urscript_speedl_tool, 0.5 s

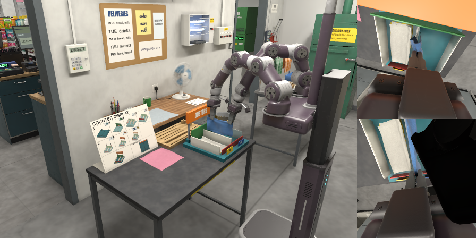R 331 643 1539, -21 97 11, 65 6 76, 8. L 225 648 1630, -9 99 -9, 64 13 75, 2. Base. Camera 832, 0 37 93, 100 1 0

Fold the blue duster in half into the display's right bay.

speedl(in_tool([-0.014, -0.012, 0.061, 0.05, 0.00, 0.00]), a=5) # right
rq_move(242) # right
speedl(in_tool([0.000, -0.005, 0.061, 0.11, 0.01, 0.00]), a=5) # left
rq_move(244) # left
set_base([0.000, 0.000, 0.000])
